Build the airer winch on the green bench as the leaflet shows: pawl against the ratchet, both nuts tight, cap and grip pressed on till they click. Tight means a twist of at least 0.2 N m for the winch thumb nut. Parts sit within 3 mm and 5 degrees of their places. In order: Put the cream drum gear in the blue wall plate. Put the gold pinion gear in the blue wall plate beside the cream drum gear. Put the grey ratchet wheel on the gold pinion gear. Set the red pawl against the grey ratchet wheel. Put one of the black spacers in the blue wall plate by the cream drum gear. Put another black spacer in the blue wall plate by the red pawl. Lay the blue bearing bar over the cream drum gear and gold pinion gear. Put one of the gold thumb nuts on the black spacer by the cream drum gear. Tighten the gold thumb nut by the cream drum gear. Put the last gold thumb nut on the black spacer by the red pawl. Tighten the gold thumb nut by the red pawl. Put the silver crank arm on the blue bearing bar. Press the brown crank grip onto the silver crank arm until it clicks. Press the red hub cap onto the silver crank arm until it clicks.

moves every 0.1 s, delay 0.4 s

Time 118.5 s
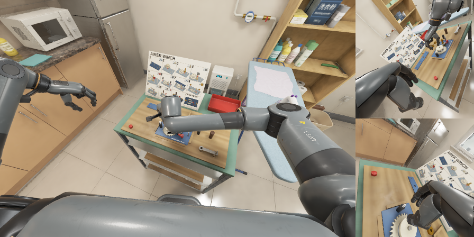C553 R480627350498600500466499594031t516523624i526570625m506570625r487541566e579571303 L396595343499600500424500435038t517481624i526426625m506426624r487460567e379583248

R553508490499520499500e528500476
R544516491499517499500e521502479
R531522493499514499500
R518524497500511499500
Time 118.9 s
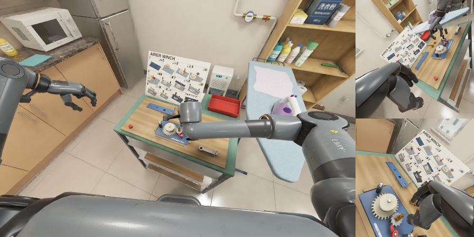C552 R508625345498600501501499600031t516523624i526570625m506570625r487541566e596570294 L396595343499600500424500435038t517481624i526426625m506426624r487460567e379583248

R508519499500508499500
hold
hold
hold
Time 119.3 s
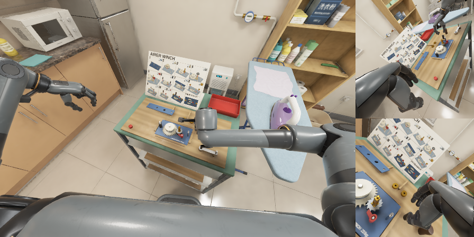C552 R526631341499600500526500597031t516523624i526570625m506570625r487541566e605571285 L396595343499600500424500435038t517481624i526426625m506426624r487460567e379583248

R501503501
R501507502
R501511501
R500512500
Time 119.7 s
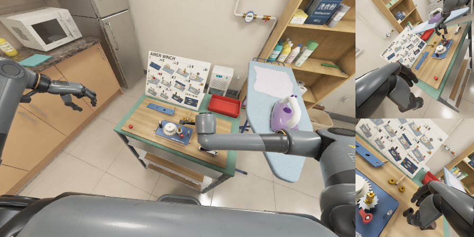C553 R529636341499600500533500594031t516523624i526570625m506570625r487541566e605574284 L396595343499600500424500435038t517481624i526426625m506426624r487460567e379583248

R500511500
R500508500
R500505500
R500504500
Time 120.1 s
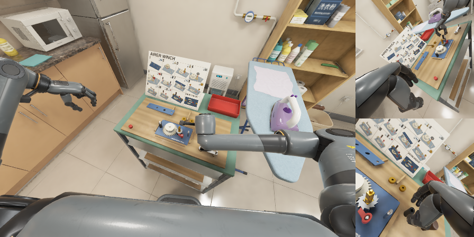C553 R529638341500600500533500594031t516523624i526570625m506570625r487541566e605575284 L396595343499600500424500435038t517481624i526426625m506426624r487460567e379583248

hold
hold
hold
Rt500506500i499494500m500495500
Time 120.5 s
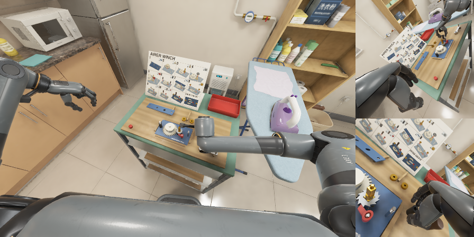C552 R529642341500600500533500594031t516523624i526570625m506570625r487541566e604577284 L396595343499600500424500435038t517481624i526426625m506426624r487460567e379583248

hold
Ri499494500m500495500
Rt500505500i499493500m500495500
Rt500504500i499494500m500495500
Rt500505500i499493500m500495500
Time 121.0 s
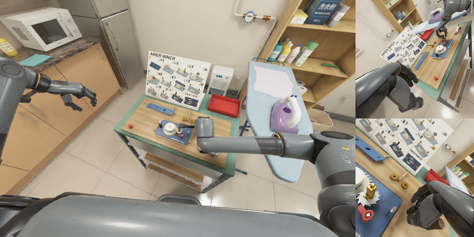C552 R529643341500600500533500594030t516523624i526570625m506570625r487541566e604577284 L396595343499600500424500435038t517481624i526426625m506426624r487460567e379583248

Rt500505500i499493500m500494500
Rt500501499i500497499m500499499
Rt501506498i500497498m500498498
Rt502510497i500496498m500497498r500500497
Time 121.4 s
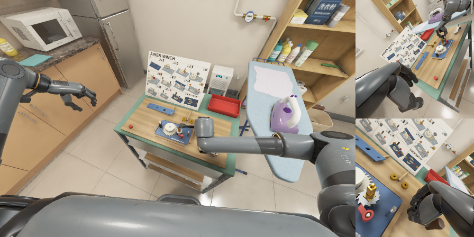C553 R529643341500600500533500594014t517531624i525561625m506562625r487541566e604577284 L396595343499600500424500435038t517481624i526426625m506426624r487460567e379583248

Rt502513496i500495498m500496498
Rt501511497r500500497
Ri499494498m500495498r500500497
Rr500500497
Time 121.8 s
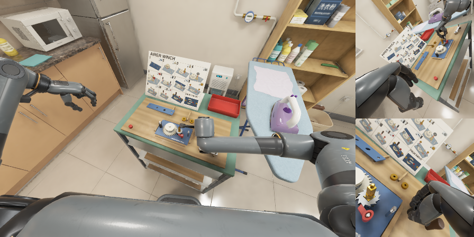C552 R529643341500600500533500594011t516531624i524558625m506560624r487541566e604577284 L396595343499600500424500435038t517481624i526426625m506426624r487460567e379583248

Rr500500497
hold
Rr500501497
R500497500
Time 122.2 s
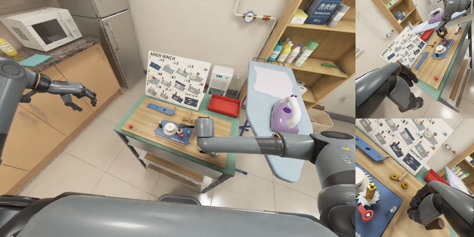C553 R529643341500600500533500594010t517533623i524558625m506561624r487541563e604577284 L396595343499600500424500435038t517481624i526426625m506426624r487460567e379583248

R500491500
R500484500r500501498e503490503
R500477500
R498470499
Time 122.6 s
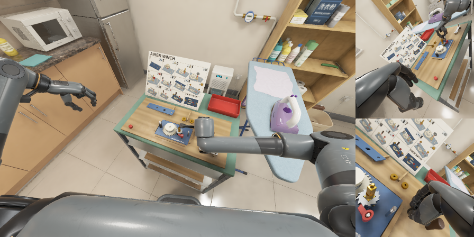C553 R529643341500600500533500594010t516533623i524557625m506560624r487541559e604577284 L396595343499600500424500435038t517481624i526426625m506426624r487460567e379583248

R494463498
R486464496
R475472492e485493518
R469485490e478501520
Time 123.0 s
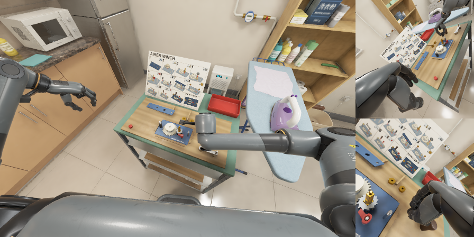C553 R529635341499600500533500594009t516533623i524557625m506561624r486542556e605574285 L396595343499600500424500435038t517481624i526426625m506426624r487460567e379583248

R470498491e476508517
R478508493
R490514496
R498513498
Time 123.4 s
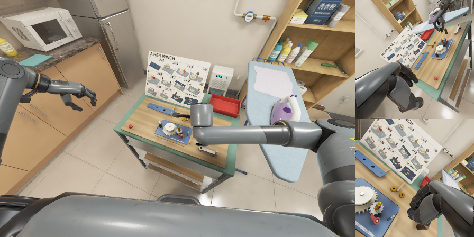C552 R521621339499600501533500595009t516533623i524557625m506561624r486543556e602570289 L396595343499600500424500435038t517481624i526426625m506426624r487460567e379583248

hold
hold
R500500501
hold
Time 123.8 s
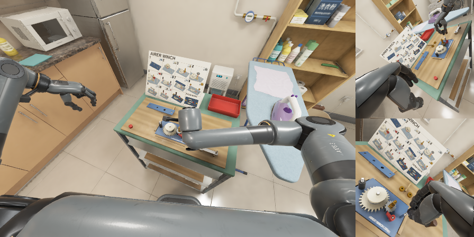C553 R513624336500600500533500594009t516533623i524557625m506561624r486543556e595574294 L396595343499600500424500435038t517481624i526426625m506426624r487460567e379583248

R500501500
R500504499501499500500
R500506499501499499500
R500506500
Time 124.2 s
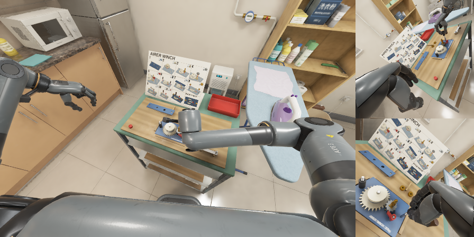C553 R513626336500600500533500594009t516533623i524557625m506561624r486543556e595574294 L396595343499600500424500435038t517481624i526426625m506426624r487460567e379583248

R500505500
R500505500
hold
hold
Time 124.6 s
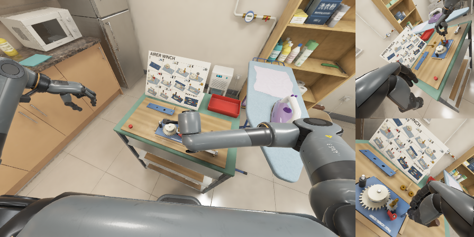C552 R513627336500600501532499595009t516533623i524557625m506561624r486543556e594575293 L396595343499600500424500435038t517481624i526426625m506426624r487460567e379583248

hold
R500506500
R500513500
R500515500
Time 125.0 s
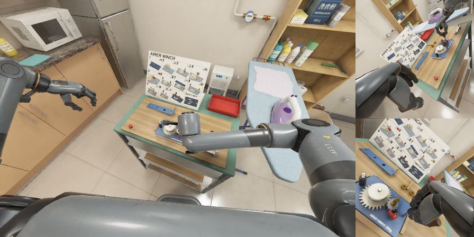C553 R513629336500600501532499595009t516533623i524557625m506561624r486543556e594576293 L396595343499600500424500435038t517481624i526426625m506426624r487460567e379583248

R500515500
R500515500e499503499
R500514500e499503499
R500512500e499503499
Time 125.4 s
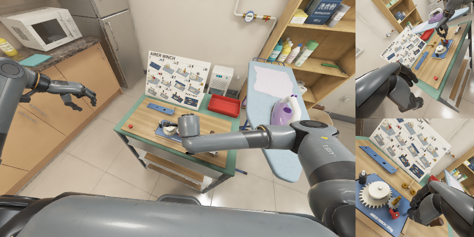C552 R513632336501600501532499595009t516533623i524557625m506561624r486543556e594577293 L396595343499600500424500435038t517481624i526426625m506426624r487460567e379583248

R500509500
R500506500
R500504500
R500502500
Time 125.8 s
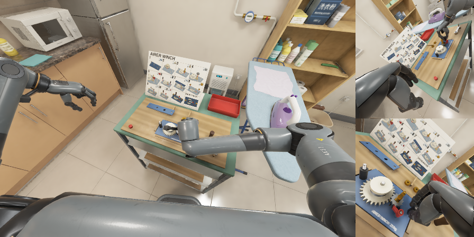C552 R513639336501600501532499595009t516533623i524557625m506560624r486543556e593579292 L396595343499600500424500435038t517481624i526426625m506426624r487460567e379583248

hold
hold
Rt502508498i500496499m500496499
Rt501503500i500499500m500499500
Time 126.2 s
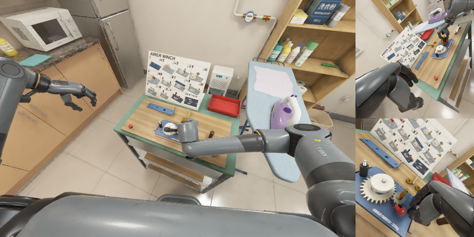C552 R513641336500600501532499595009t516533623i524557625m506560624r486543556e593580292 L396595343499600500424500435038t517481624i526426625m506426624r487460567e379583248

Rt500499500i500501500m500501500
Rt500499500i500501500
Rt500498500i500502500m500502500
Rt500498500i500502500m500503500
Rt500495500i501507500m500506500r500499502
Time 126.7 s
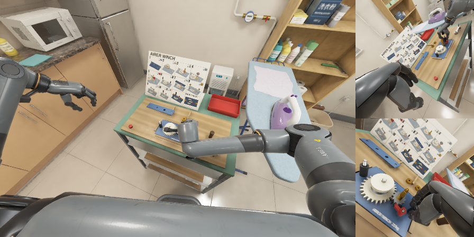C552 R513642336500600501532499595011t516532624i524558625m506561625r486543556e593580292 L396595343499600500424500435038t517481624i526426625m506426624r487460567e379583248

Rt500490500i501513500m500511500r500499505
Ri501513500r500499505
Rr500499506
Rr500499505
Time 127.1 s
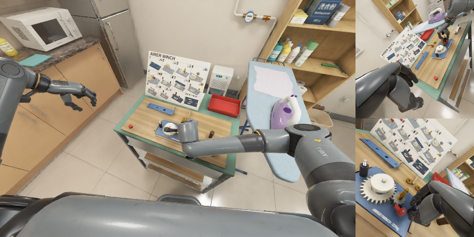C553 R513642336500600501532499595016t516530624i525560625m506564625r486542556e593580292 L396595343499600500424500435038t517481624i526426625m506426624r487460567e379583248

Rr500499504
Rr500500503
Rt501499500
R500499500r500500501
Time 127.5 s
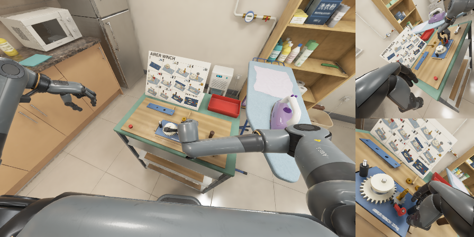C553 R513642336500600501532499595036t516521624i526573625m506573625r487541562e593580292 L396595343499600500424500435038t517481624i526426625m506426624r487460567e379583248

R500494500
R500487500
R501478500
R502469500
R509462499e511482501
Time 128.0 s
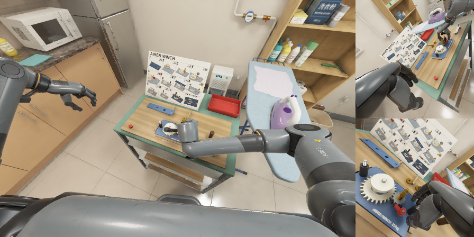C553 R513641336500600501532499595038t517520624i526574625m506574625r487540567e593580292 L396595343499600500424500435038t517481624i526426625m506426624r487460567e379583248

R518458498500499500500e520476496
R535462497e534474482
R547469495499499500500e542472470
R541480495499499500500e534476471
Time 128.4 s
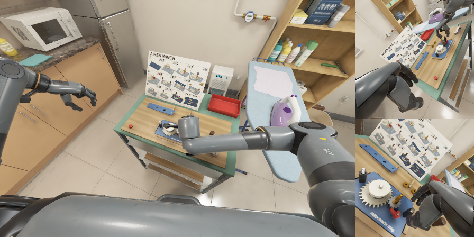C553 R513634336500600501532499595038t517519624i526574625m506574625r487540567e594577292 L396595343499600500424500435038t517481624i526426625m506426624r487460567e379583248

R527489497500499500500
R519493499
R517493499500499500500
R518493499e513499480
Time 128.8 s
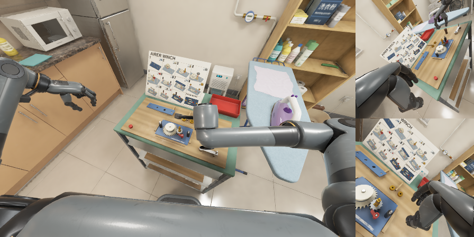C553 R527616335500600501531499595038t517519624i526574625m506574625r487540567e607566285 L396595343499600500424500435038t517481624i526426625m506426624r487460567e379583248

R518492498500499500500e508531474
R521491498e501559466
R526490498e493568461
R529490498500500499500e486563461
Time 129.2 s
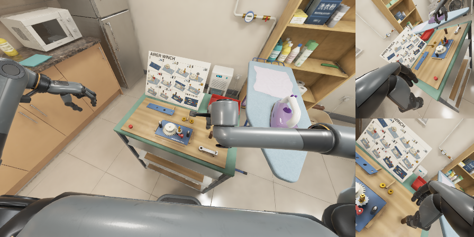C553 R537613334500600501529499596038t517519624i526574625m506574625r487540567e616560276 L396595343499600500424500435038t517481624i526426625m506426624r487460567e379583248

R529490498500499499500e481554466
R534487497e473552468
R546483496500499499500e467550469
R553482495e474534474
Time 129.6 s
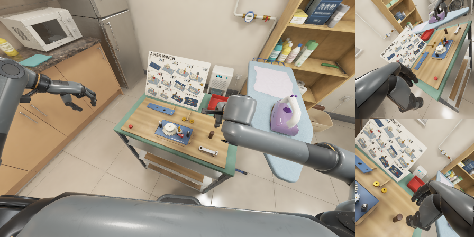C552 R546608333499600501528499596038t517519624i526574625m506574625r487540567e616580263 L396595343499600500424500435038t517481624i526426625m506426624r487460567e379583248

R549484495500499499500e490513481
R539486496e501501488
R531488498
R520492499
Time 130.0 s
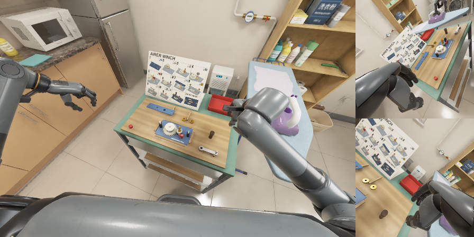C553 R562602332499600501526500597038t517519624i526574625m506574625r487540567e606602248 L396595343499600500424500435038t517481624i526426625m506426624r487460567e379583248

R508497499500500500500
hold
R500500500
hold
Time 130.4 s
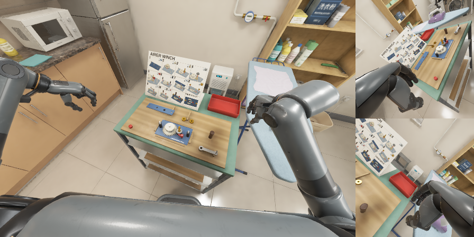C552 R579596330499600501525500597038t517519624i526574625m506574625r487540567e604605242 L396595343499600500424500435038t517481624i526426625m506426624r487460567e379583248

L501500501
L503501503499499500500
L508502507499498499500
L515503512499498498500
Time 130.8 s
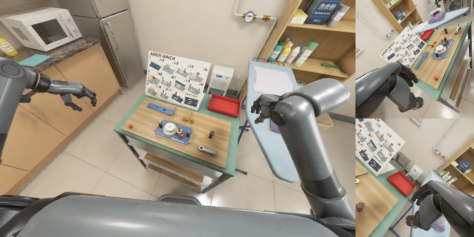C552 R582596330499600501525500597038t517519624i526574625m506574625r487540567e604605242 L396595343499600500424500435038t517481624i526426625m506426624r487460567e379583248

L521505517499498497500
L527506521498497497500
L533507524497496497500
L538507526497495497500
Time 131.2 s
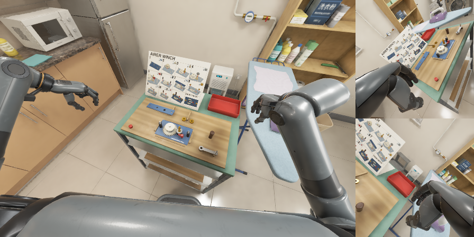C552 R582596330499600501525499597038t517519624i526574625m506574625r487540567e604605242 L398596344500600499425499434038t517481624i526426625m506426624r487460567e379583250

L543508528498494497500e506497527
L547508528498494498500e506494528
L548507527498494498500e508493529
L550507527499494498500e509490530
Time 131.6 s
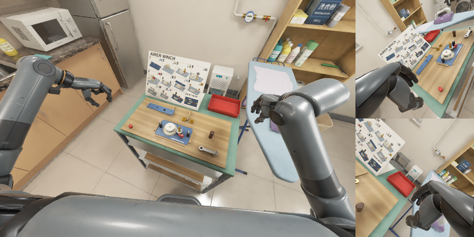C552 R581595330500600501525499597038t517519624i526574625m506574625r487540567e604605242 L411599354505600495429500430038t517481624i526426625m506426624r487460567e380583258

L549507525499494499500e509488529
L548507522499493500500e509486528
L545507520500493500500e509484526
L541507518501494501500e509482524
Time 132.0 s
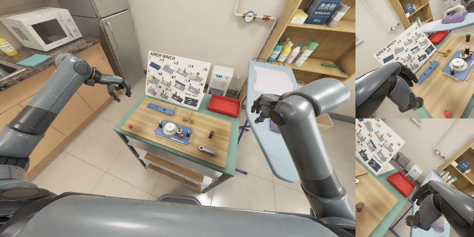C553 R581595330500600501525499597038t517519624i526574625m506574625r487540567e604605242 L431602366508599491435498424038t517481624i526426625m506426624r487460567e383581270

L536507516502494501500e509481522
L531506514502494501500e508482518
L525506512502494501500e508482517
L520505511503494501500e507480515
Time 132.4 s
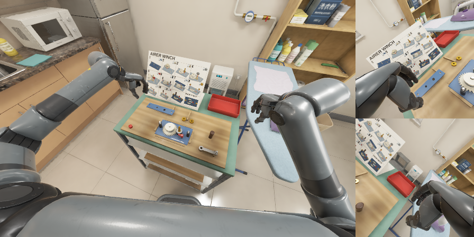C553 R581595330500600501525499597038t517519624i526574625m506574625r487540567e604605242 L450605376508599490443496418038t517481624i526426625m506426624r487460567e388574283

L516504510503495501500e506482512
L512503508503496501500e505485509
L508503506502496500500e505488508
L505502505502497500500e503490505
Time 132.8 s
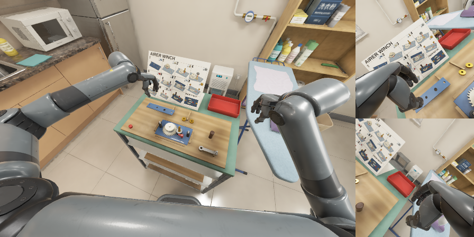C553 R581595330500600501525499597038t517519624i526574625m506574625r487540567e604605242 L462608382507599493451497413038t517481624i526426625m506426624r487460567e392566293

L503501504e502493503
L502501502501499500500e502495503
Le501497502
hold
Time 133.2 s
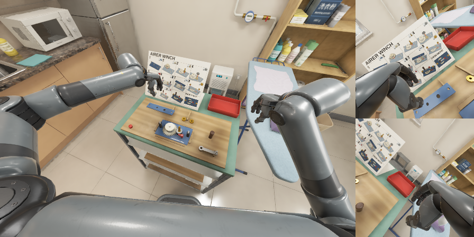C553 R581595330500600501525499597038t517519624i526574625m506574625r487540567e604605242 L467609386506600496456499410038t517481624i526426625m506426624r487460567e394560297

hold
hold
L500511499t500502500i500498500m500498500
L500523499t500508500i501492500m500492500
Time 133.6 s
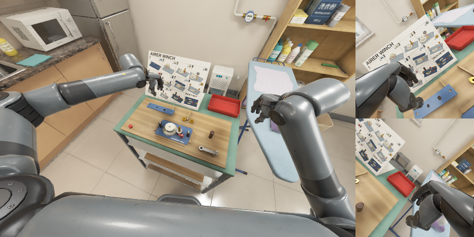C553 R581595330499600501525500597038t517519624i526574625m506574625r487540567e604605242 L467610387506600498458500409038t517481624i526426625m506426624r487460567e395557298

L500535499t500510500i501490500m500491500
L499541500m500493500
L499545500
L499542499500500500500
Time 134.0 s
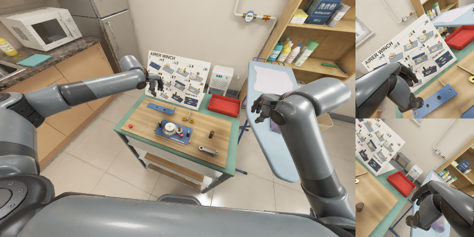C552 R581595330499600501525499597038t517519624i526574625m506574625r487540567e604605242 L468611387506600498458500409039t517481624i526426625m506425624r487460567e395558298

L500535499
L500527499
L500515499
L500505499
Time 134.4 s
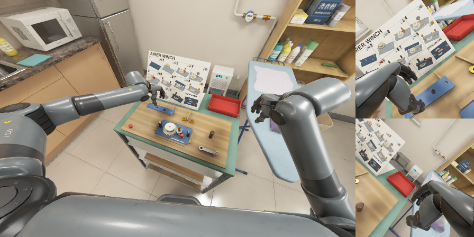C553 R581595330499600501525500597038t517519624i526574625m506574625r487540567e604605242 L467628387506600497458500409057t517490624i527416625m506417624r487460567e397566298

hold
hold
hold
hold
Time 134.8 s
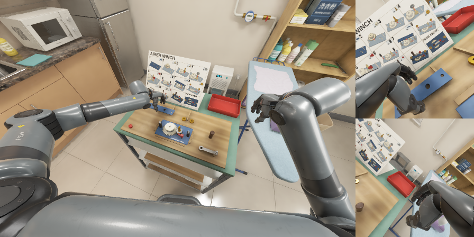C553 R581595330499600501525500597038t517519624i526574625m506574625r487540567e604605242 L467640386506600497458500409058t517491624i527416625m506416624r487460567e399572298

L500503501500499500500
L500506502
L500509501500499500500
L500511500
L500510500
L500507500
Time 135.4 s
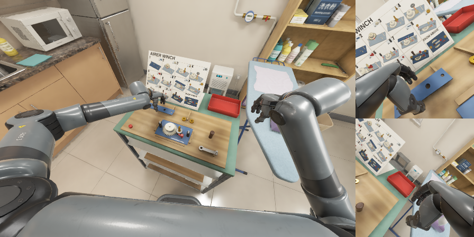C552 R581595330499600501525500597038t517519624i526574625m506574625r487540567e604605242 L467641387506600497459500409058t517491624i527416625m506416624r487460567e399572298

L500504500
L500503500
hold
hold
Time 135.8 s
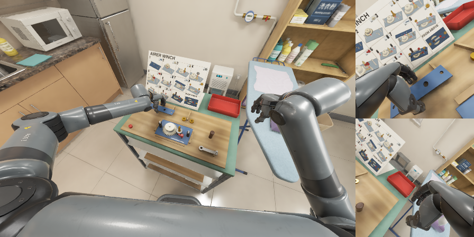C553 R581595330499600501525500597038t517519624i526574625m506574625r487540567e604605242 L467645387506600497459500409058t517491624i527416625m506416624r487460567e400574298

L500501499
L500502500
L500502500
hold
Lm500499501
hold
Lt500496500i500503500m500502501
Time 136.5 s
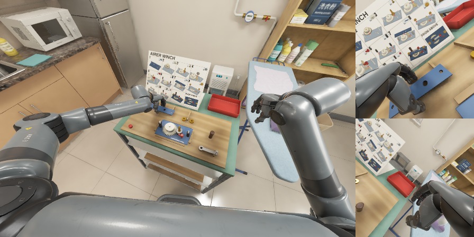C552 R581595330499600501525499597038t517519624i526574625m506574625r487540567e604605242 L467646387506600498459500409058t517491624i527416625m506416624r487460567e401575298

Lt500494500i500505500m500505500
hold
Lt500496500i500505500m500505500
Lt500496500i500505500m500505500
Li500505500m500505500
Lt500496500i499505500m500505500
Lt500496500i500501500m500505500
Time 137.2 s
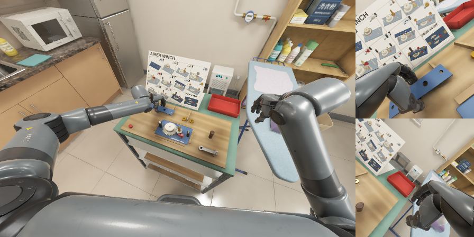C552 R581595330499600501525500597038t517519624i526574625m506574625r487540567e604605242 L467646387506600498459501409050t517486624i527420625m506419624r487460567e401575298

Lt500501500m500505500
Lt501494499i500505499m500503499
Lt502478495i499513497m500509497r500500498
Lt504464489i498519496m500516495r500500497
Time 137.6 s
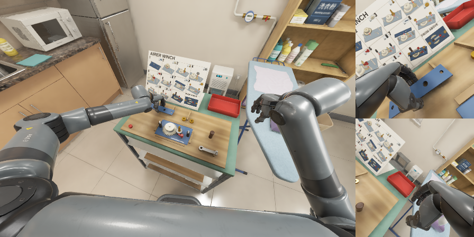C552 R581595330499600501525500597038t517519624i526574625m506574625r487540567e604605242 L467646387506600498459501409042t517483624i526424625m506423624r487460567e401575298

Lt504461486i498521495m500518494
Lt504461486m500518494r500500497
Li498522494m500519494r500500497
hold
Lr500500497
hold
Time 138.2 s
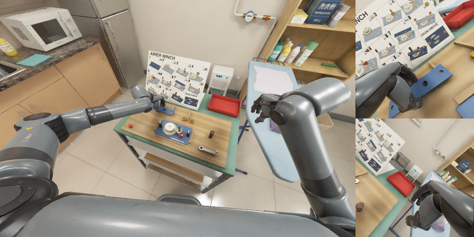C552 R581595330499600501525499597038t517519624i526574625m506574625r487540567e604605242 L467646387506600498459500409038t517480623i526426625m506426624r487460564e401575298

L500496500
L500490499r500499498e497491501
L500479500
L501470499501500501500
